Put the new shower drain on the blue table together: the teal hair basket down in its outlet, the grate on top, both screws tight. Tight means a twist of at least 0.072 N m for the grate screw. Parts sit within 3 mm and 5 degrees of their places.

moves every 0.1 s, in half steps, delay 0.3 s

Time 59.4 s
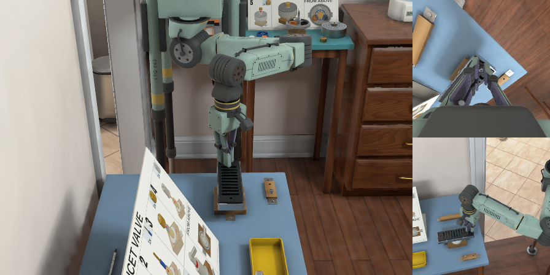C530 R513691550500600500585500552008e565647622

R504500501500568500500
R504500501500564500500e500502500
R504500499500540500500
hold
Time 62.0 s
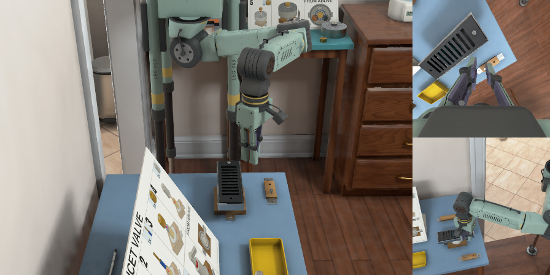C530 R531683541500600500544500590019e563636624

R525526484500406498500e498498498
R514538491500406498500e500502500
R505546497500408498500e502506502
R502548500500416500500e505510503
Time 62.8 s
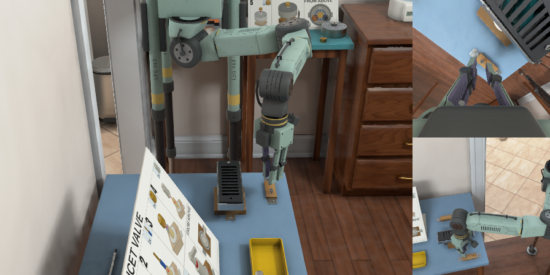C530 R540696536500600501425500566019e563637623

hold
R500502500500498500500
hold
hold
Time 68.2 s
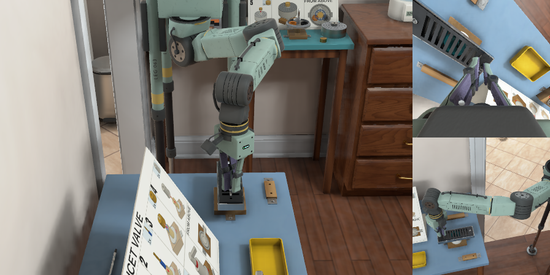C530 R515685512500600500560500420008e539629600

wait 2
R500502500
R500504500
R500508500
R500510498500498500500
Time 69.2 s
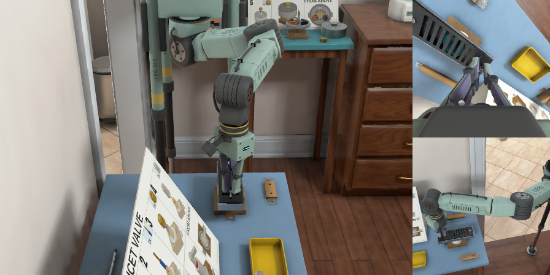C530 R515687512500600500560500420008e539630599

R502510500e498496500
R500508500e498498500
R498504500
R500504500
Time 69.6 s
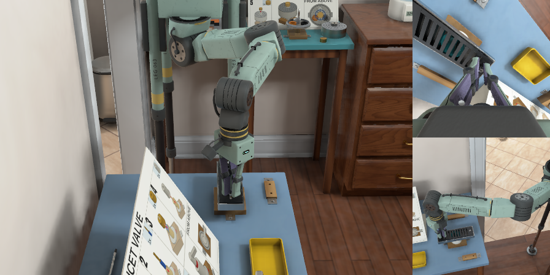C530 R515689512500600500560500420008e539630599

R500504500
hold
hold
R502502498500524500500
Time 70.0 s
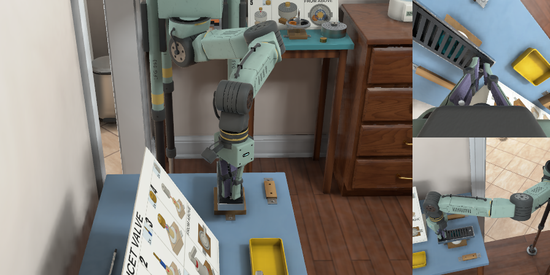C530 R515690512500600500560500420008e539630599

R502502498500550500500
R501502496500574500500e499506496
R501502496500592500500
R501502494500604500500
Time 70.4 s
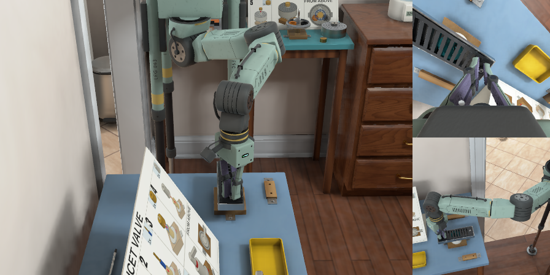C530 R515690512500600500545500411008e539632599

R499502494500610500500e498516492
R499502494500612500500
R497502495500614500500e496512493
R495502495500614500500
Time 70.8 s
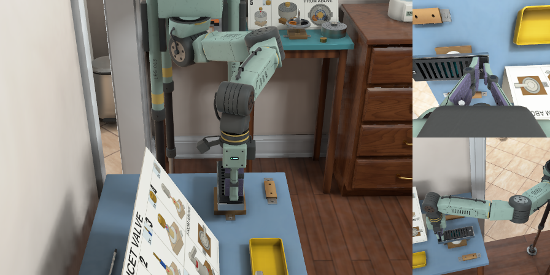C530 R515690510500600500475500403008e539634597

R495502497500614500500e497508495
R493502497500614500500
R494502499500612500500
R494502501500612500500e502510498
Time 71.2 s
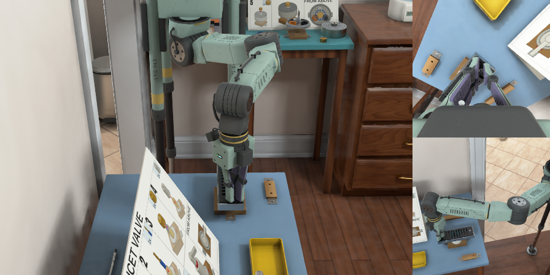C530 R514690509500600500411500454008e538637596

R494502501500614500500
R495502503500612500500e505508503
R495502505500612500500
R497502505500612500500e505504503
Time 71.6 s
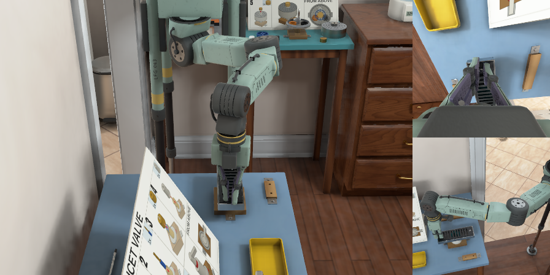C530 R513691509500600500406500534008e538639595

R497502507500612500500
R499502506500614500500
R499502506500614500500e507506503
R502502508500614500500
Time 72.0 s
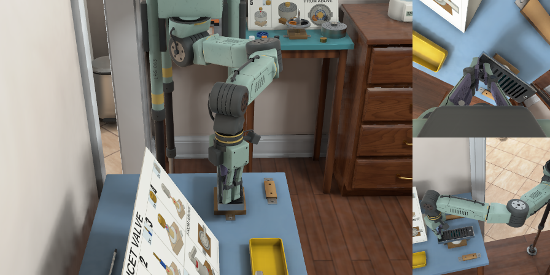C530 R512691510500600500461500592008e539640596

R504502507500612500500e507502503
R505502505500610500500e507504505
R505502505500614500500
R507502503500612498500
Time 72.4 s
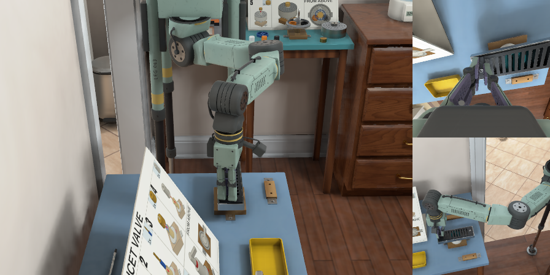C530 R512691512500600500541500591008e541642597

R507502503500612498500e505504503
R506502501500596500500
R506502501500572500500
R504502499500542500500
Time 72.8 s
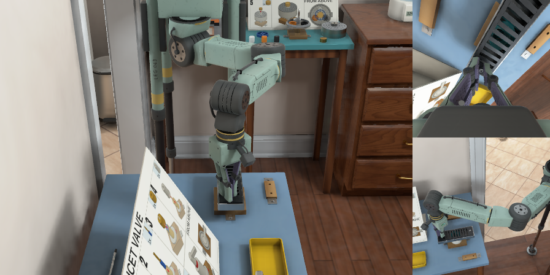C530 R513691513500600500595500532008e542643597

R502502500500516500500
hold
hold
R500500500500484498510
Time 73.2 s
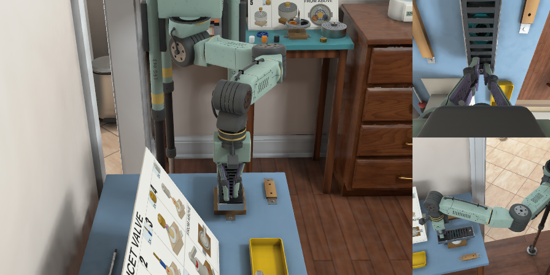C530 R513691513499600500600501497008e542644597

R498500500500468500508e500492502
R498500498500444500500
R495500497500424500500
R493500497500404500500e495496497
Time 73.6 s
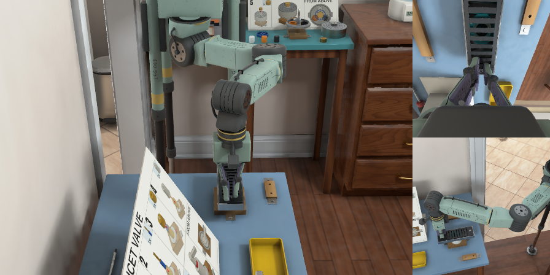C530 R513690513500600500600500508011e543644597

R493500497500388500500
R495498495500382500500e490488494
R496498493500380500500
R499500494500382500500e493490497
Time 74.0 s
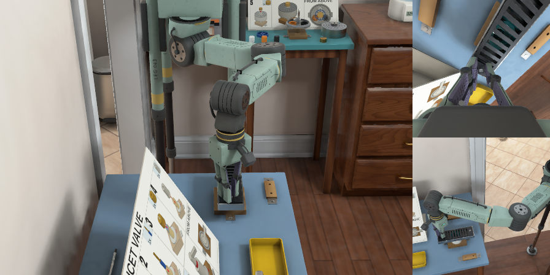C530 R512691512500600500573500569016e542643597

R499502494500382500500
R501500494500382500500e494490499
R501500494500382500500
R503498493500382500500e494492499
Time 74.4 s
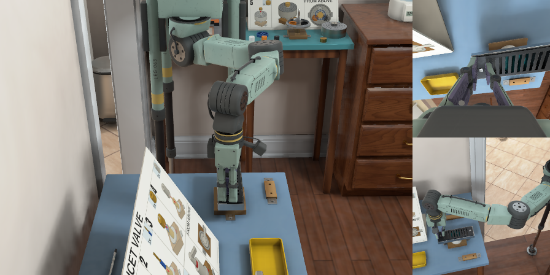C530 R512691511500600500493500600016e540641596

R505500495500380500500
R507500496500378500500e499492504
R507500496498378500500e498488502
R506500499500382500500e499488504
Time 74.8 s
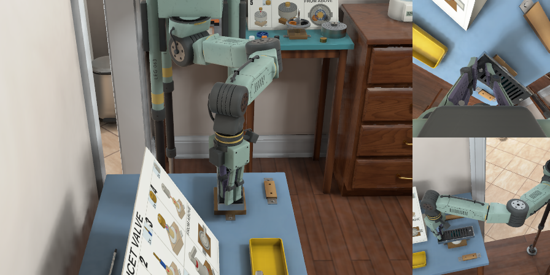C530 R512690510500600500420500560016e538639595

R506500501500382500500
R507500503500382500500e503492505
R507500503500382500500
R505500505500378500500e504488507
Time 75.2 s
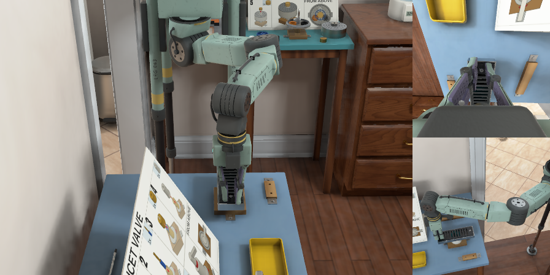C530 R514691509500600500403500475016e538637596

R503500505500378500500
R503498505500382500500e502482510
R501500506500382500500
R500500508500380500500e502482510
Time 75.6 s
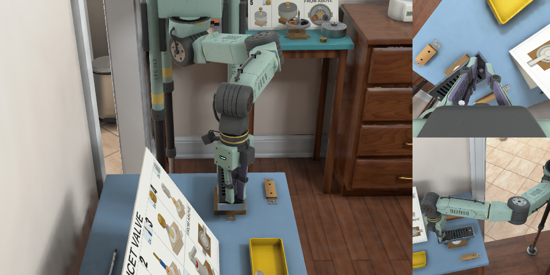C530 R515691510500600500457501410016e539635597

R499500506500384500500e500480508
R499500506500400500500
R497500505500422500500
R498500502500454500500
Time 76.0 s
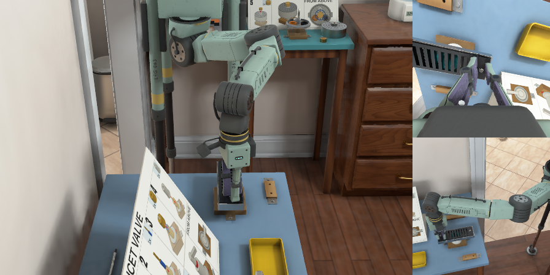C530 R515691512500600500540500409016e539631598

hold
hold
hold
R500500500500514500484
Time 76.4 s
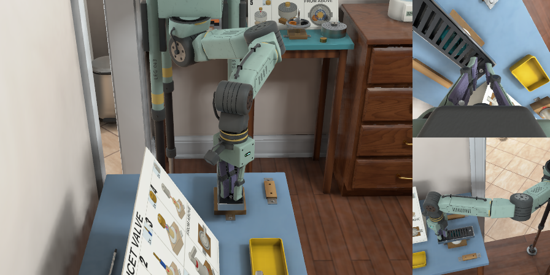C530 R515691512500600500571500430016e539630599

R502500498500532500500
R501500496500556500500e498502498
R503500495500576500500
R503500493500596500500
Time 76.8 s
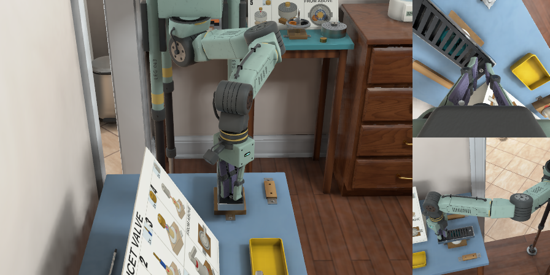C530 R515690512500600500563500422009e539631599

R501500494500612500500e501518494
R499500494498616500500
R498500492500618500500e497512495
R497500495500620500500e497510495
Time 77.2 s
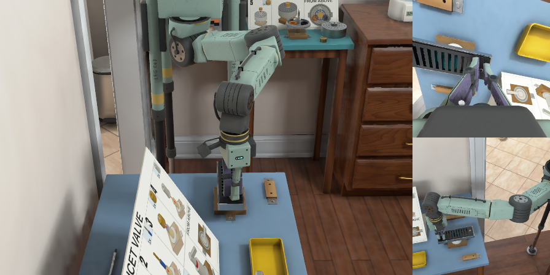C530 R515690511500600501500501400008e539634598

R495500495500620500500
R495500495500620500500e497512495
R493500497500618500500
R494500499500620500500e500508498
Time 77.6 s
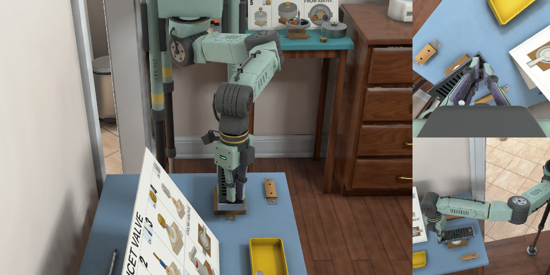C530 R515691510500600500423500436008e539637596

R494500501500618500500
R494500501500622500500e502506500
R495500503500622500500
R495500505500622500500e504506501
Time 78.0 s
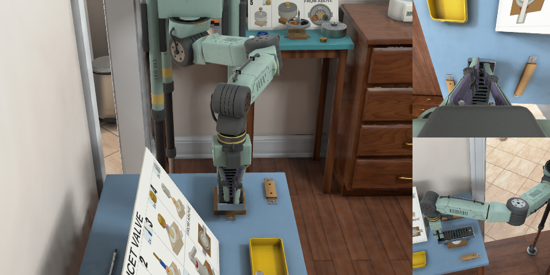C530 R513691509500600500401500516008e538639596

R497500505500622500500
R497500507500620500500e507508503
R499500506500618500500
R502500508500620500500e507504503
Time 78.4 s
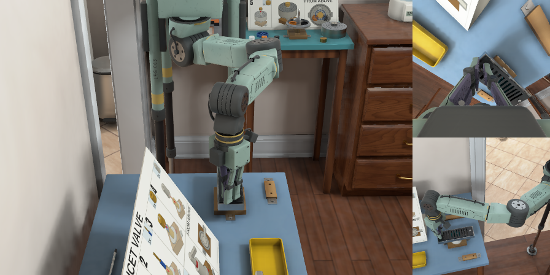C530 R512691510500600500451500587008e539640596

R504500507500622500500e507504505
R503500505500622498500e507506505
R505500505500620498500
R507500505500618500500e507506505
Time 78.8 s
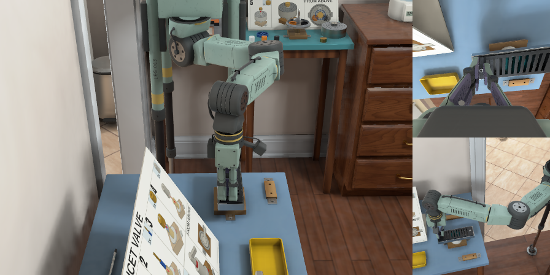C530 R512691512500600500535500594008e541642596

R507500503500616500500
R506500501500602500500e502502502
R506500501500578500500
R504500499500544500500
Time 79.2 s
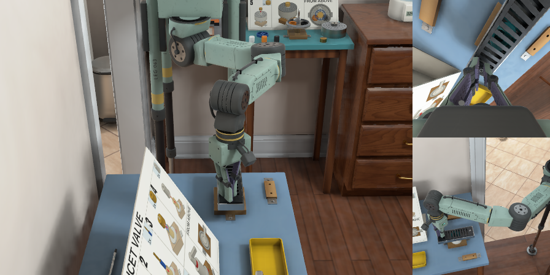C530 R513691513500600500594500534008e542644597

hold
hold
hold
R500500500500484500510
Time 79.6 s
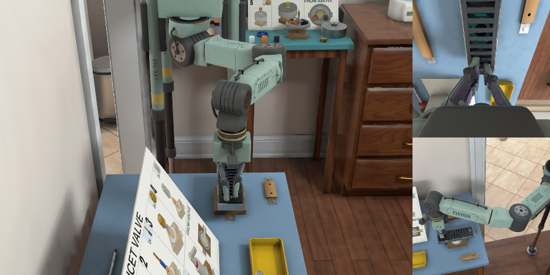C530 R513691513499600500600501497008e542644597

R498500498500466500508
R498500498500444500500e498492500
R494502499500424500500
R493500497500404500500
